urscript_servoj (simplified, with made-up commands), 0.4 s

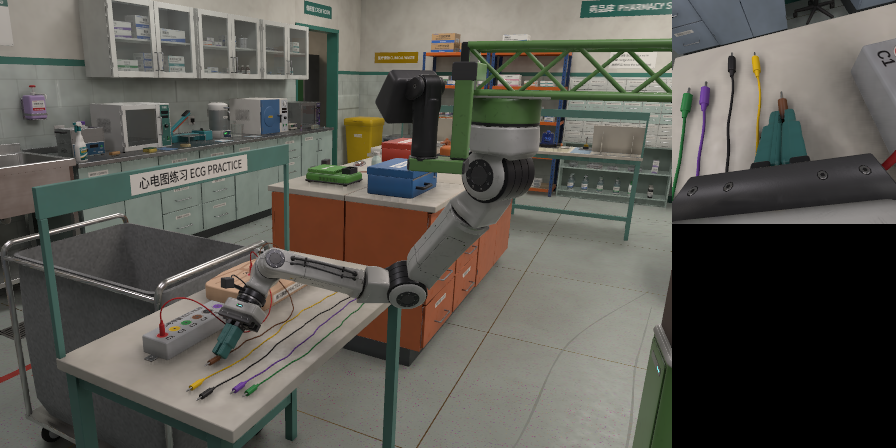R joints 31 32 -57 90 65 -73 130, 884 193 23, 14 75 -64, 98 -18 0, 5. Torso joints 446. Base. Camera 245 1114 625, 35 -90 -26, -93 -37 1
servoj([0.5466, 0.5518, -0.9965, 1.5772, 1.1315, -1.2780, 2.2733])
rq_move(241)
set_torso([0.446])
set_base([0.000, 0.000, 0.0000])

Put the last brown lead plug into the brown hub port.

servoj([0.5376, 0.7393, -1.0537, 1.6769, 1.0949, -1.4517, 2.3304])
rq_move(255)
set_base([0.000, 0.000, -0.0001])
